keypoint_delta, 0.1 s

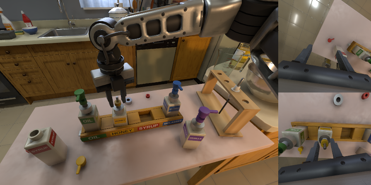R -74 277 285, 0 100 0, 89 0 47, 34. L -427 170 192, 0 100 0, 89 0 45, 72. Base. Camera 424, 0 64 77, 100 0 0

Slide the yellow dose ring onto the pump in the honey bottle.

R500495500 B500500500
